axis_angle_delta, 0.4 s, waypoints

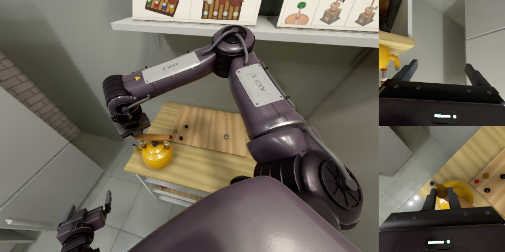R 540 -58 209, 44 0 -90, 1 -100 0, 26. L 426 203 85, 88 -9 -47, 16 98 9, 110. Base. Head -35 48. Camera 118 -45 647, 55 -38 -74, -57 -82 0

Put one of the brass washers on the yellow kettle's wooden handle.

right position: 0.0 0.0 -0.5; gripper: 0.1
left position: 0.0 0.0 0.0
base: 0.0 0.0 0.0
head: 0.1 0.0
